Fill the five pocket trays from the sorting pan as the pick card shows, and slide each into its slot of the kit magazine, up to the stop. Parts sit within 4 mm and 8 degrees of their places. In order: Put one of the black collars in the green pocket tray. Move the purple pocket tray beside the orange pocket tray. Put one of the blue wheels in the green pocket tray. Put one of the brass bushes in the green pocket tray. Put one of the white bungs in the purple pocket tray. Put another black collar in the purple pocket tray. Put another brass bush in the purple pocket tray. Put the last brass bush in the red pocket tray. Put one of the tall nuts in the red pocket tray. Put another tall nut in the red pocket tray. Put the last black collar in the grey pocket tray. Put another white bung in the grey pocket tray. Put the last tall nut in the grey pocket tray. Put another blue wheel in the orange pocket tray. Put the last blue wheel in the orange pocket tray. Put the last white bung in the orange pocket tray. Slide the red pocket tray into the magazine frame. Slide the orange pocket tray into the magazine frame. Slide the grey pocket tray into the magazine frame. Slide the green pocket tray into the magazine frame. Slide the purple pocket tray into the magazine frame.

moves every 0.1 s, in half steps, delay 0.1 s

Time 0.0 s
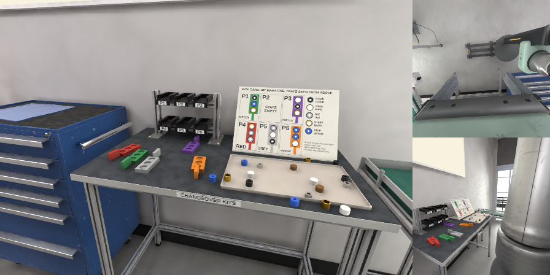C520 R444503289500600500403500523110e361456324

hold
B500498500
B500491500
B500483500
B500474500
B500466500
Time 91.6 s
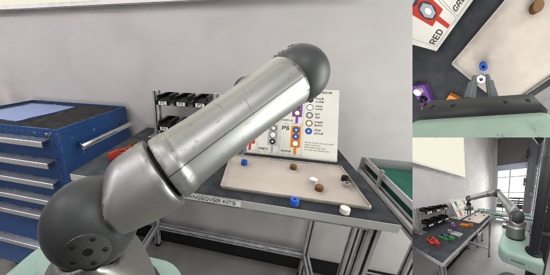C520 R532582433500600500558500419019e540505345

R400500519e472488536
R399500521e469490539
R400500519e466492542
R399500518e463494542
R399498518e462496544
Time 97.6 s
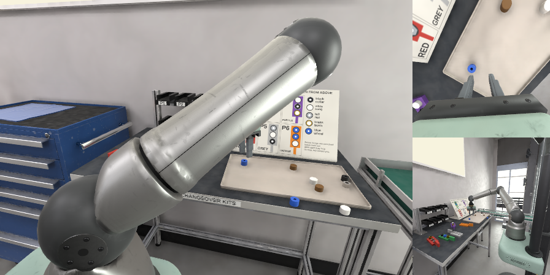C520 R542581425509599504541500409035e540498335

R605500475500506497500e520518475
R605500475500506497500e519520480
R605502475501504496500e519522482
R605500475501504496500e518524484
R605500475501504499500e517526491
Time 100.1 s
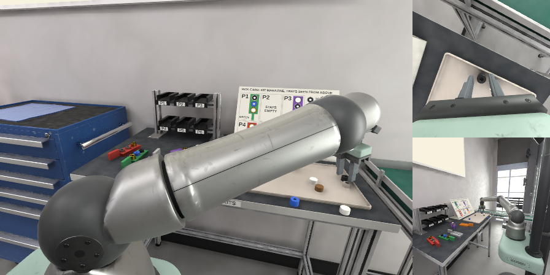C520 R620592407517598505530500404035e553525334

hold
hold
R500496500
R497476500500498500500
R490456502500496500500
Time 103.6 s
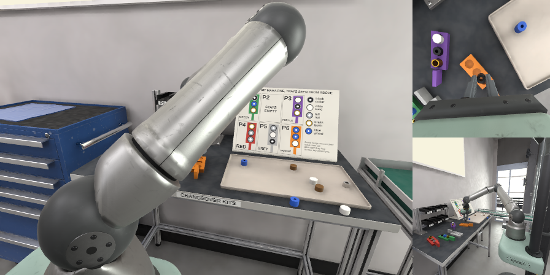C520 R495580430511599513578500437020e529491346

R395500519501486501500e461502554
R396504518501488501500e458506554
R396508518500488500500e454510558
R396512521500486500500e451514561
R400516519500486500500e451518558
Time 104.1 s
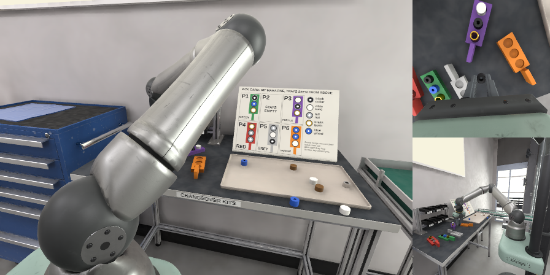C520 R463582436509598515586500449020e515494364

R421516514500490500500e459516547
R444512510501494501500e471512531
R470506505
hold
hold
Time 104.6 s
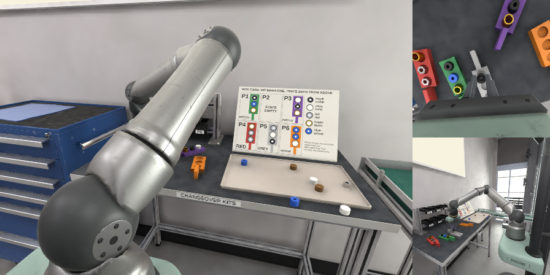C520 R450585438508598515588500453020e508496372

hold
R500516500
R500532500
R500530500
R501518499
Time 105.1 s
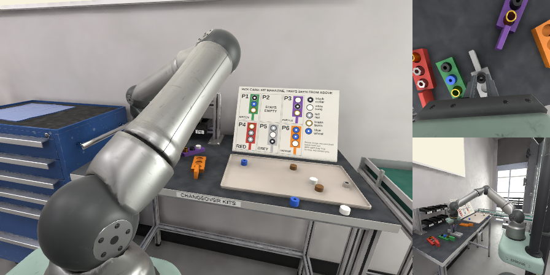C520 R450589438508598515588500453020e508498373

R500510500
R500506500499500499514
R500502500
hold
hold
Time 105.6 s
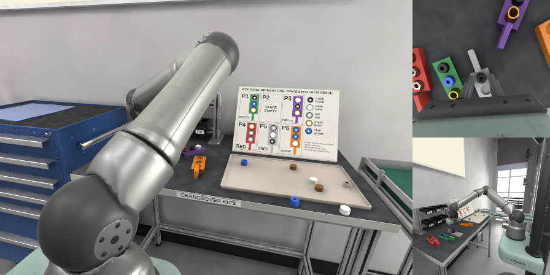C520 R450591438509598515588499453034e508499374

R500496500
R504474498
R513452495
R543452480501506501500e528470455
R575468463503512500500e546468436
R595484454501514499500e551470427
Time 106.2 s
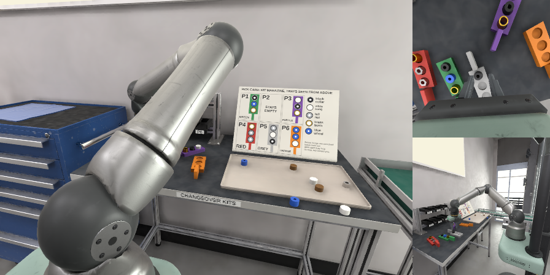C520 R457582435509598516587500450034e514492364

R596494453501516499503e547474426
R597500454501516499500e543476425
R599500453501514499500e538480424
R599500453501514499500e536482424
R599500453503516497500e530484424
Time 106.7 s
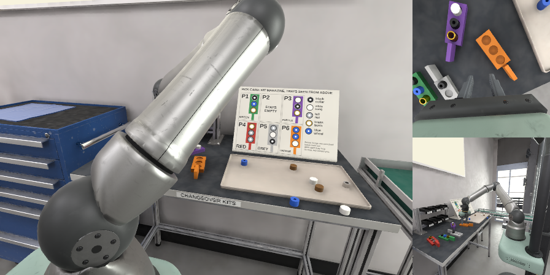C520 R481581423512598516580500440037e523487347

R597500454503516497500e526488426
R599500453500514497500e523490426
R599500453501514499500e520492429
R599500453501516499500e517494429
R599500453501516499500e513498433
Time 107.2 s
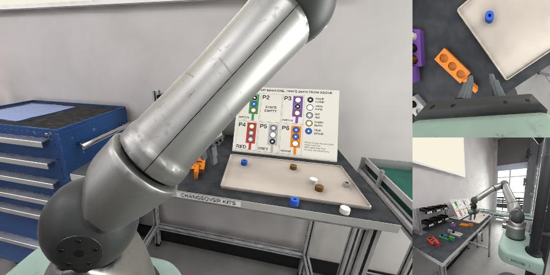C520 R511581409516597516569500428037e532483322

R597500454500514497500e512500434
R597500454501514496500e511502439
R599500453503516497500e508504442
R599500453501516499500e508506445
R599500453500516497500e507508449
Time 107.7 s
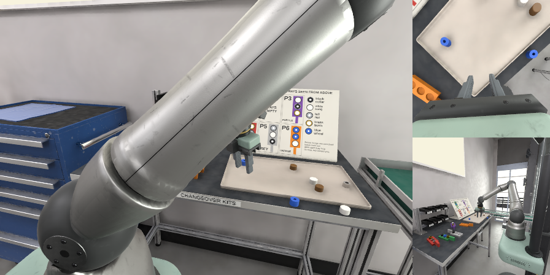C520 R536581397520597515559500419037e534484308

R599500453501516496500e505510453
R599500453501514496500e507512457
R597500454501514499500e509514461
R597500454501516499500e510516466
R597502454501516496500e510518471
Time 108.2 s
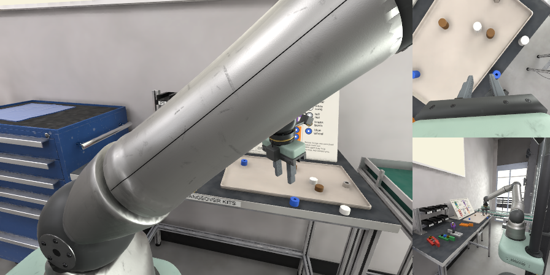C520 R563581384524596513547500412037e536487295

R599508453501514496500e513522474
R597512454501514496500e515526478
R593512456500514497500e516526482
R574512465500512497500e515522490
R551510474500508497500
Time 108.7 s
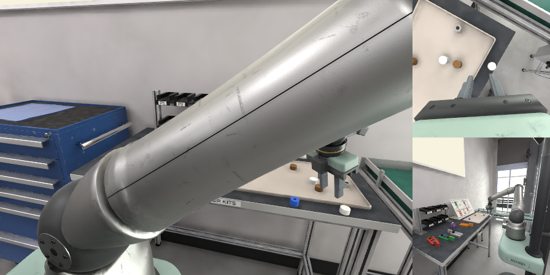C520 R590583371528595510534500406037e540494288

R528506488501504499500
hold
R500500500
hold
R500504500
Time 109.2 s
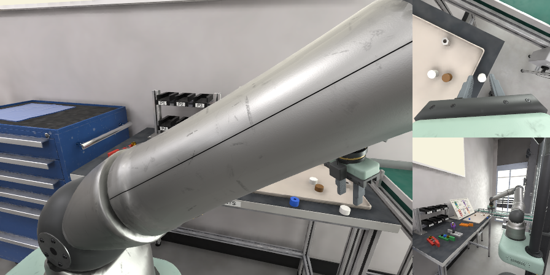C520 R597585368529595510530500405037e542496287

R500522500
R500540500
R500536500
R500522500
R500510500
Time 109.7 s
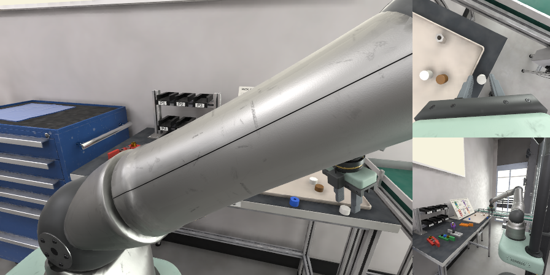C520 R597591368529595510530500405037e544498288

R500504500
hold
R499500501499500499464
hold
R500500500
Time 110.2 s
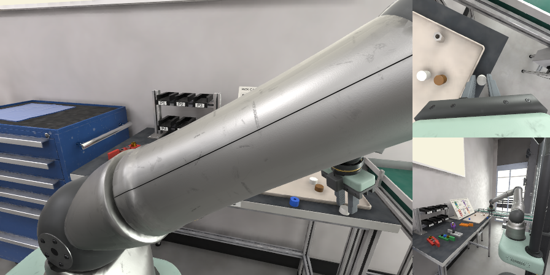C520 R597592368530595509530500405023e544499289

hold
R499488499
R496466502e490490490
R486450506500494500500
R472448512500486500500
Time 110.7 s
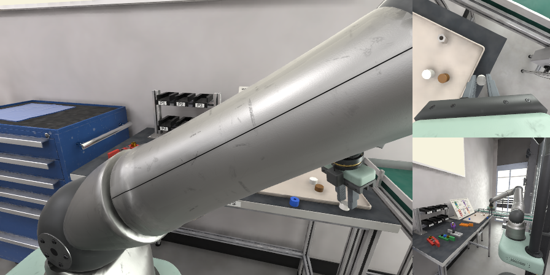C520 R597588368530595509531500405022e543497288

R472462512500488500500
R486484506
R499498501500498503500
R500500500
R500500500
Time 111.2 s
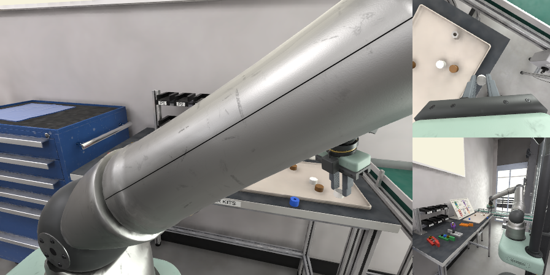C520 R592581370528595511538500407022e540493287

R487500505500498500500
R465500514500496500500
R437500526500492500500e489482509
R416500537500488500500e488478513
R404500542500486500500e485476519
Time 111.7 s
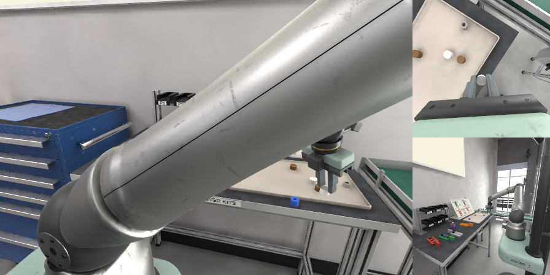C520 R580581375528595513543500410022e537490288

R400500543500486500500e482476525
R401500542500486500500e484478529
R401500542500486500500e487478532
R401500542500486500500e489480536
R401500542500486503500
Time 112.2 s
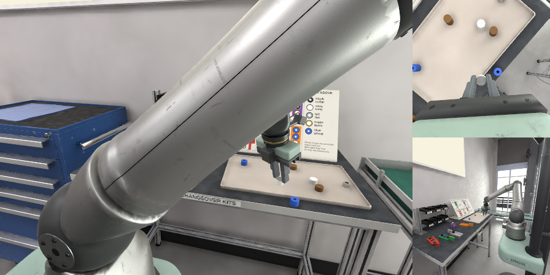C520 R552581387527595517555499416022e533483297

R400500543500486503500
R401500542500486500500
R400500543500486500500e489490553
R401500542500486500500e492496553
R401502542500484500500
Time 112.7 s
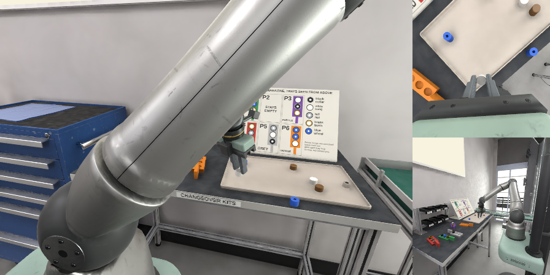C520 R527581398524595520564500424022e530480308

R401500542500484500500
R401500542500486503500
R401500542500486503500e485502568
R401500542500486500500e483506571
R401502542500486500500e479508573
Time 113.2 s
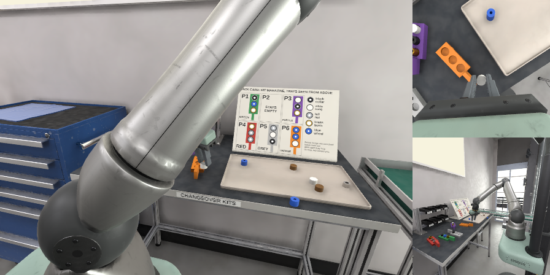C520 R499581409521595523575500433022e525478326

R401500542500486500500e473510573
R402500543500486500500e470510573
R401502542501486501500e467514576
R401504542501486501500e464518576
R401508542500486500500e459522576
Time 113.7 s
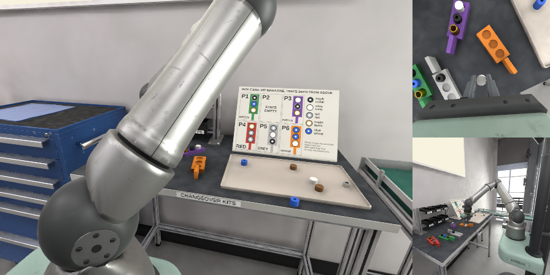C520 R472581421518595526583500444022e517481347

R402510543500486500500e456526574
R415510536501488501500e461524562
R439510525501492501500e469518545
R464506515500494500500e480512528
R482502508
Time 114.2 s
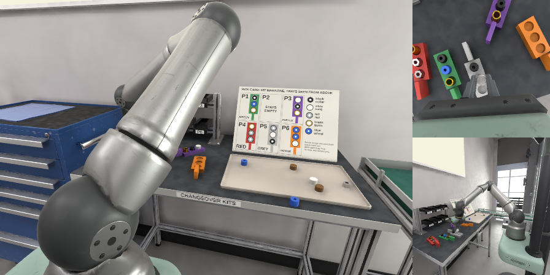C520 R450584430515595527588500453022e507487365

hold
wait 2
R500500500
R500502500
R500516500
R500530500
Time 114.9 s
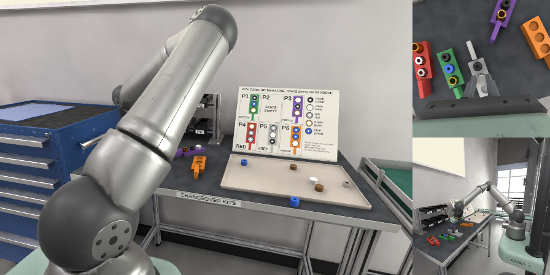C520 R448584431515595527589500454022e505488367

R501528501
R500518500
hold
R500504500500500500515
R500502500500500500513
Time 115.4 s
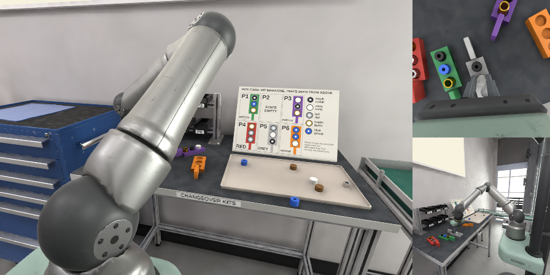C520 R449590431515595527589500454022e505490369

hold
hold
R500496500
R504474498
R514454497500502500500e512482473
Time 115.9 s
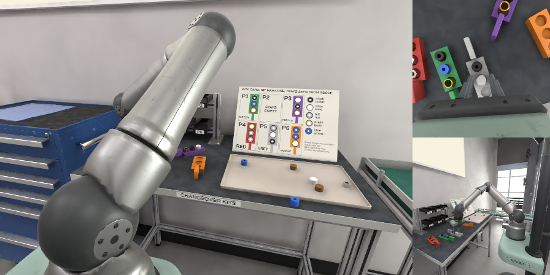C520 R449590431515595527589500454035e505490369

R546456491499510501500e528480458
R582470486496518504500e542480446
R600484481494522503500e548486443
R603496478494522503504e548492446
R604502479494522503500e545496446
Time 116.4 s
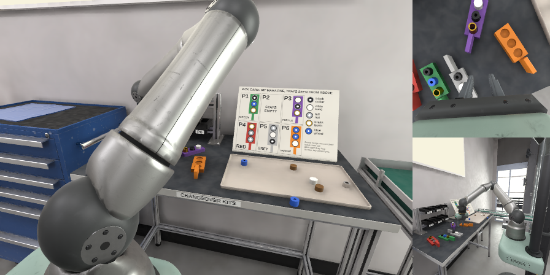C520 R467581427516596522581500442035e513485357

R605500478496522504500e542498446
R604500479497524503500e539500446
R604500479496524502500e535502451
R605500481494522503500e534504452
R607500479496522504500e534506452
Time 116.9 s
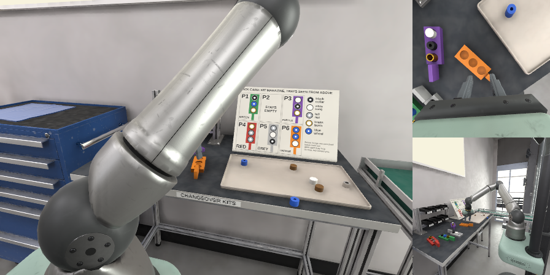C520 R496581421517597515567500426039e525485342

R605500478496522504500e532508456
R604500479496522504500e530512459
R603502481497522503500e527514462
R604500479497522503500e527516465
R604500479497524506500
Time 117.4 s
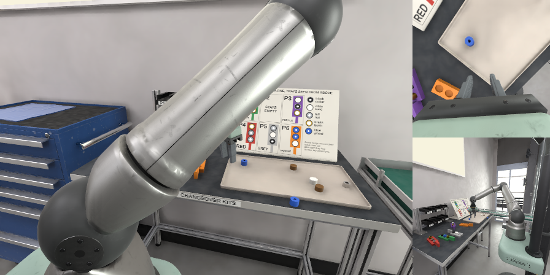C520 R525581415515599508550500413039e534488330

R604500479497524506500
R604500479499522504500
R603500478499522504500e525526479
R604500479499522504500e526530484
R603500481499522504500e524528489
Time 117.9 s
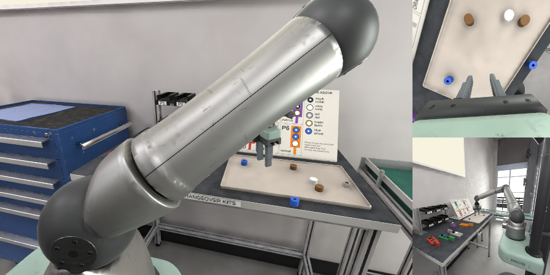C520 R554581410511599504529500404039e540493322

R601500479499522504500e522530494
R604500479499522504500e521534498
R604500479499522504500e521536503
R603502481499522504500e522538509
R603506481499522504500e520544513
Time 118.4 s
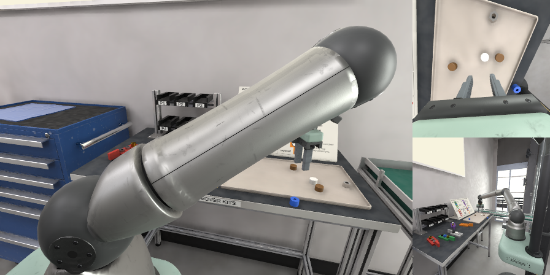C520 R583581404506600500508500400039e547503321

R601510479500522506500
R601514479502522504500
R596516482500520503500
R577516485500516503500
R553512490501512501500
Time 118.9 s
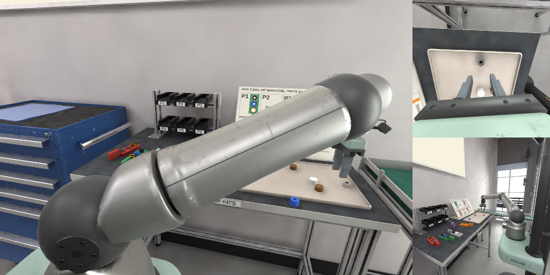C520 R610584398500600500488500401039e552517328

R528506496500506500500
R508502500
hold
hold
R500522503499504499500
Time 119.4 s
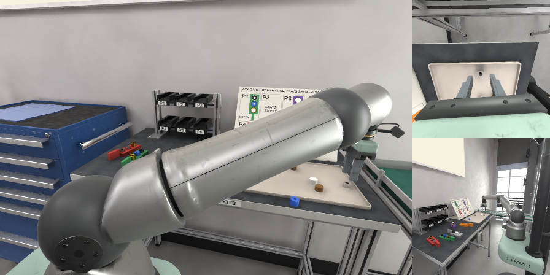C520 R615585397500600500484500401039e553522332

R500540503500506500500
R500536503
R500520500
R500510500
R500506500
